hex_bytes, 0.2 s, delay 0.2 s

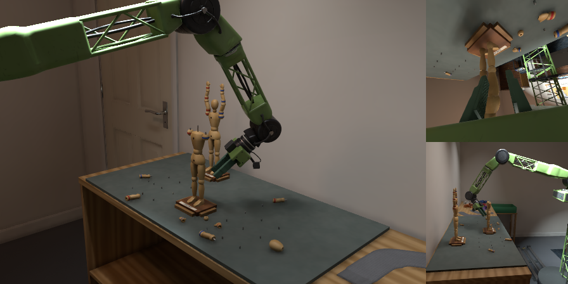R 8 499 1327, -71 70 -5, 16 9 -98, 35. Base. Camera 1487, 0 28 96, 100 -1 0

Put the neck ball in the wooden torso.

8909729619569B8AC8AA7800800800
